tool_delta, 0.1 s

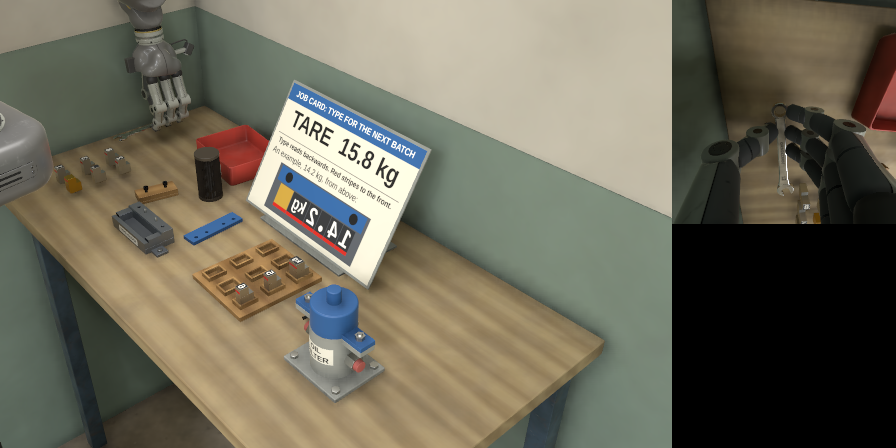R -392 765 1579, 6 100 -8, 64 -10 -76, 7, tips 0 -20 177, 30 11 176, 0 11 177, -30 14 178. Base. Camera 818, 0 56 83, 100 0 0

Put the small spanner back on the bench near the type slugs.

R500498520500500500493t500519492i500489495m500490496r500490496 B500500500
